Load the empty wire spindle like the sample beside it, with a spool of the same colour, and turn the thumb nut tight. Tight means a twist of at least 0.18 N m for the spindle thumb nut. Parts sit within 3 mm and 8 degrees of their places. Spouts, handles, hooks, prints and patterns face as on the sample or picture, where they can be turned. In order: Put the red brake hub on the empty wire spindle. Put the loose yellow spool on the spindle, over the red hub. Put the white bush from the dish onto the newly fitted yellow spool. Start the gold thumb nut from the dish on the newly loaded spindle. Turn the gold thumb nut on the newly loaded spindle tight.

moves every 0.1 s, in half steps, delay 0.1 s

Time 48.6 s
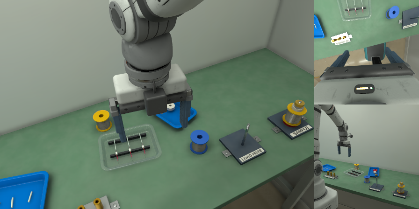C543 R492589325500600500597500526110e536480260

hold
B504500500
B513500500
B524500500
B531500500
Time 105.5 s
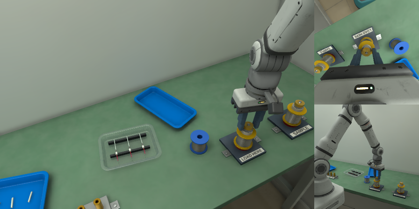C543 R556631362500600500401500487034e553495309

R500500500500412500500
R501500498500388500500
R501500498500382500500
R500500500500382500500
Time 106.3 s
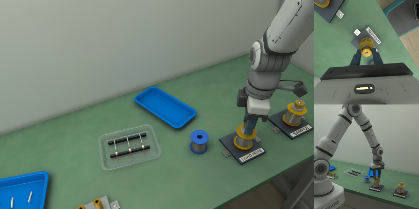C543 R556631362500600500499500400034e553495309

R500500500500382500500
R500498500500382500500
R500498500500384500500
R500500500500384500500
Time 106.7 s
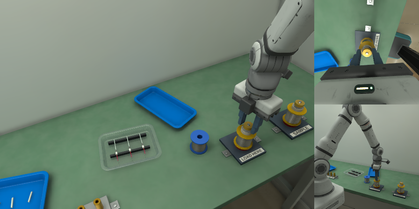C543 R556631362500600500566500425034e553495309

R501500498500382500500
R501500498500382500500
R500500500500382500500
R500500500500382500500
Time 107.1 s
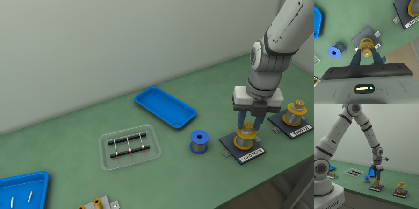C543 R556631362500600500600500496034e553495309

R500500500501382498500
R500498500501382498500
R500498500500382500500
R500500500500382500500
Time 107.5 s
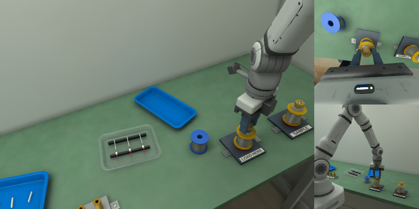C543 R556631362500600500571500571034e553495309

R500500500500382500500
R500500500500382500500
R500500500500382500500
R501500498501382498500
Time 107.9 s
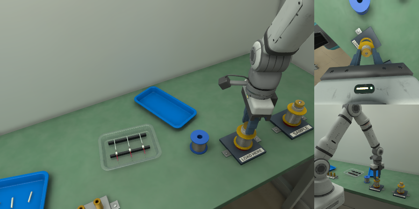C543 R556631362500600500496500600034e553495309

R501500498501382498500
R500498500500382500500
R499500502500390500500
R500500500500428500500
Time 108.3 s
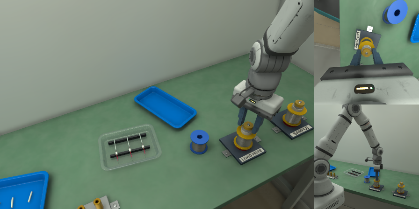C543 R556631362500600500424500565034e553495309

hold
hold
R500500500500500500486
hold
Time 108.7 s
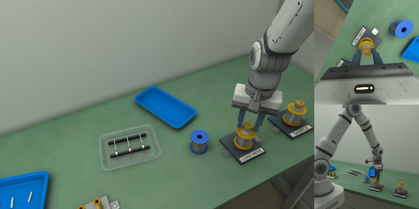C543 R556631362500600500407500538034e553495309

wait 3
R499500502500500500492
hold
hold
R499500502500546500500
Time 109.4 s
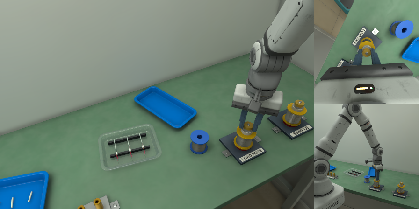C543 R556631362500600500407500537025e553495309

R499500502500592500500
R499500502500618500500
R499500502500620500500
R499500502500620500500
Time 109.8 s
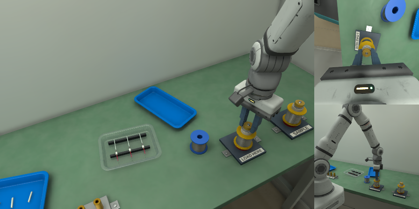C543 R556631362500600499454500589025e553495309

R499500502502618501500
R499500502502618501500
R499500502500620500500
R499500502500620500500
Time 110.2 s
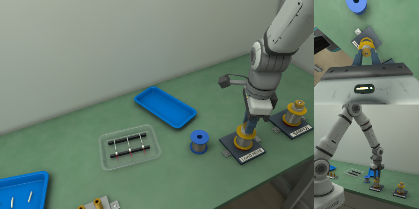C543 R556631362500600499524500597025e553495309

R499500502502618501500
R500500500502618501500
R500500500500618500500
R500500500500618500500
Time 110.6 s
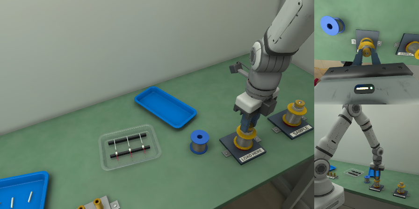C543 R556631362500600500592500539025e553495309

R500500500500618500500
R500500500500618500500
R498500499500618500500
R497500501500618500500
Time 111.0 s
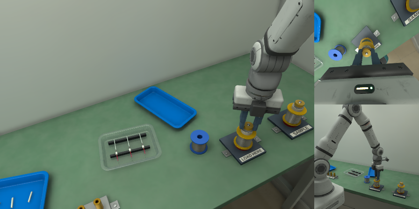C543 R556631362500600500591500459025e553495309

R497500501500618500500
R497500501500618500500
R497500501500618500500
R497500501500616500500
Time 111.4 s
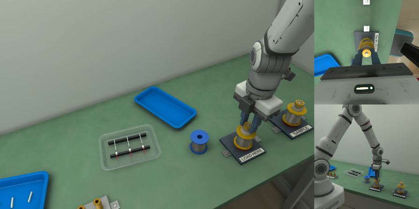C543 R556631362500600500541500409025e553495309

R497500501500616500500
R497500501500618500500
R497500501500618500500
R497500501500618500500
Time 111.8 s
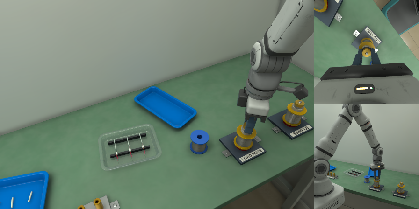C543 R556631362500600500453500412025e553495309

R497500501500618500500
R499500502500618500500
R499500502500610500510
R499500502500572500509
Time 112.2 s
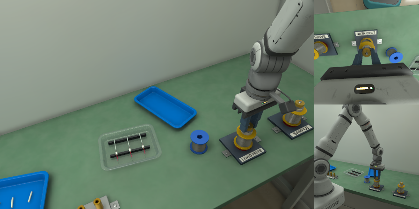C543 R556631362500600500406500465025e553495309

R499500502500530500500
hold
R500500500500492500500
R500500500500454500500
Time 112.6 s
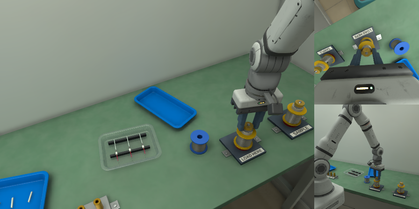C543 R556631362500600500401500485034e553496309

R500500500500412500500
R500500500500388500500
R500498500500382500500
R500498500500382500500
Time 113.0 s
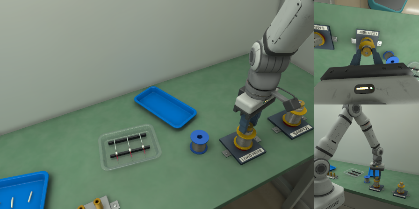C543 R556631362500600500426500433034e553496309

R500500500500382500500
R501500498500382500500
R501500498500382500500
R500500500500382500500
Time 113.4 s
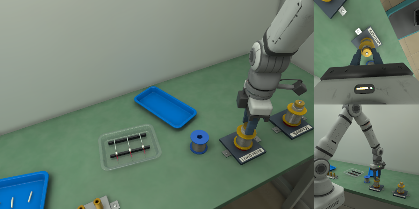C543 R556631362500600500499500400034e553495309

R500500500500382500500
R500500500500382500500
R500498500500382500500
R500498500500382500500
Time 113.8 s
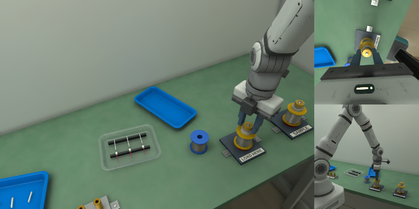C543 R556631362500600500580500440034e553495309

R500500500500382500500
R500500500501382498500
R500500500501382498500
R498500499500382500500
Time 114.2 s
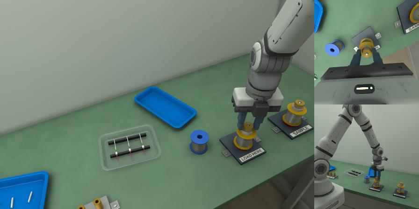C543 R556631362500600500600500507034e553495309

R498500499500382500500
R500500500500382500500
R501498498501382498500
R501500498501382498500
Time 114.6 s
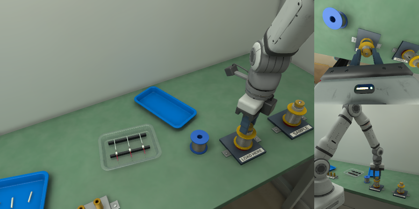C543 R556631362500600500554500584034e553495309

R500500500500382500500
R500500500498382499500
R502500501500382500500
R500500500500382500500
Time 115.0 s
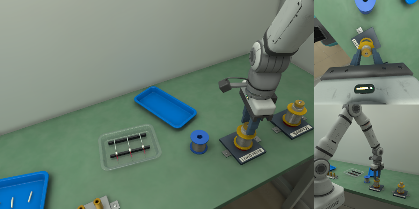C543 R556631362500600500485500599034e553495309

R500500500500382500500
R500498500501382498500
R500500500500390500500
R500500500500428500500
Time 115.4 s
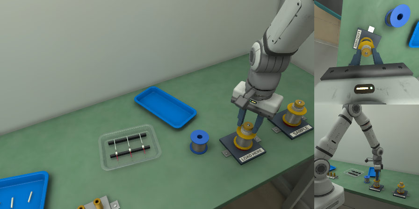C543 R556631362500600500417500556034e553496309

R500500500500470500500
hold
R501498498500500500486
R500500500
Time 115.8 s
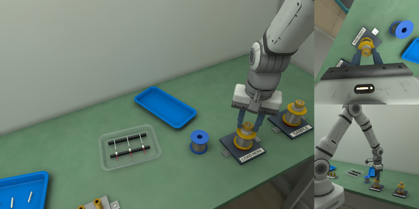C543 R556631362500600500407500536034e553495309

R500500500
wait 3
R497500501500500500492
hold
hold
R497500501502544501500
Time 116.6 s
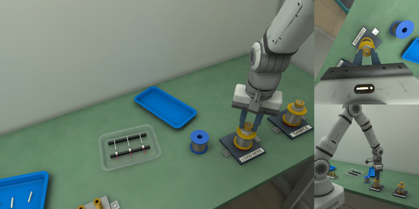C543 R556631362500600499407500537025e553496309

R497500501502588501500
R497500501502612501500
R497500501502614501500
R497500501502614501500
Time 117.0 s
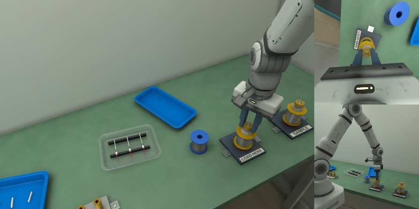C543 R556631362500600499434501575025e553496309

R497500501502614501500
R497500501502614501500
R497500501502614501500
R497500501502616501500
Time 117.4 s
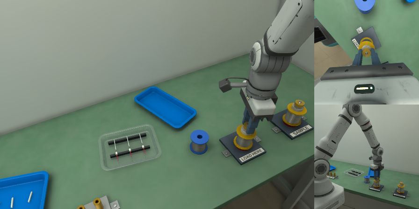C543 R556631362500600499506501600025e553496309

R497500501502616501500
R499500502502614501500
R499500502500614500500
R499500502500616500500
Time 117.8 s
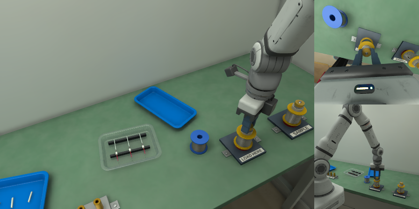C543 R556631362500600499576501566025e553496309

R499500502500614500500
R499500502500614500500
R499500502500614500500
R499500502500614500500
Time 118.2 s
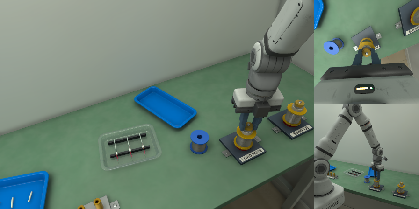C543 R556631362500600500600500492025e553496310

R499500502500614500500
R499500502500614500500
R499500502500614500500
R499500502500614500500
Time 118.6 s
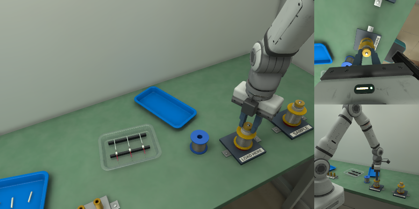C543 R556631362500600500565500424025e553496309

R499500502500608500500
R499500502500570500500
R499500502500530500500
hold
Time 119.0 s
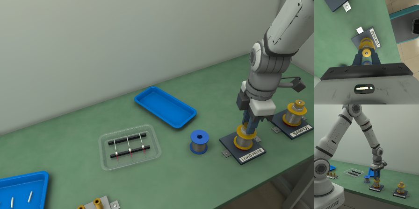C543 R556631362500600500500500400025e553496309

hold
R499500502500538500500
R499500502500576500500
R499500502500598500500
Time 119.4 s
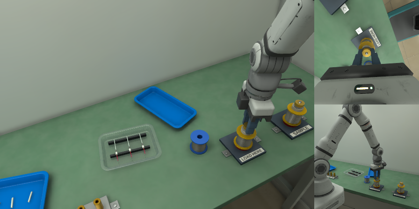C543 R556631362500600500491500400025e553496309

R499500502500594500500
R499500502500562500500
R499500502500526500500
hold
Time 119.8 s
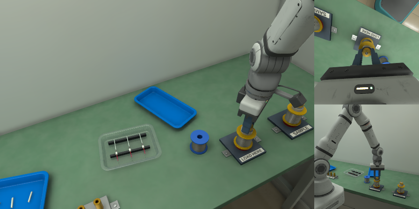C543 R556631362500600500437500422025e553496310

hold
R499500502500540500500
R499500502500578500500
R499500502502600501500
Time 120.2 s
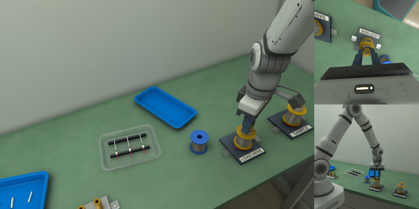C543 R556631362500600500424500435025e553496310

R499500502502596501500
R500500500500566500500
R501500498500532500500
R499500497500510500500
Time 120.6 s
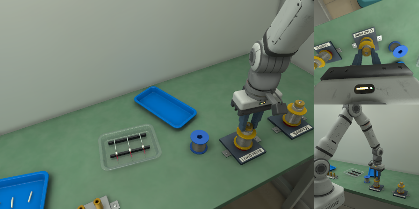C543 R556631362500600500402500479026e553496310

hold
hold
R498500499500502500513
hold
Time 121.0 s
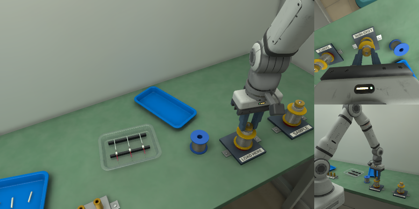C543 R556631362500600500402500483025e553496309

hold
hold
R501494498
R501484498
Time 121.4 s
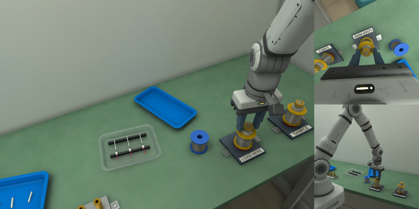C543 R556631362500600500401500483038e553496310

R500464500
R500442500
R500426500
R500420500
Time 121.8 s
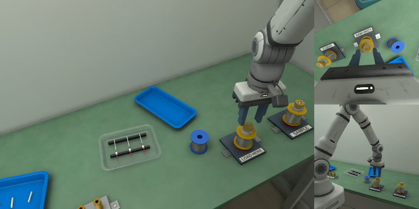C543 R556623362500600500401500483038e552492305

R500432500
R500452500
R500474500
hold
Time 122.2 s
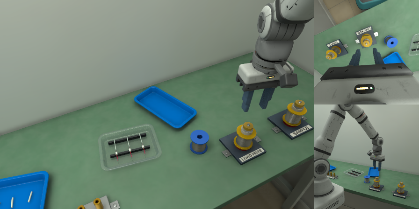C543 R556610362500600500401500483038e552487295

R500498500
hold
hold
hold
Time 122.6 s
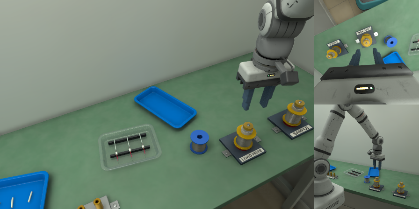C543 R556610362500600500401500483038e552486295

hold
hold
hold
hold
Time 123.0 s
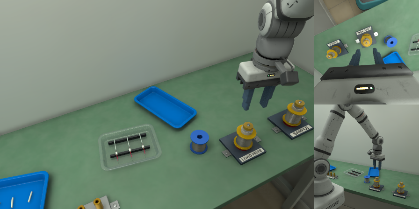C543 R556610362500600500401500483038e552486295

done
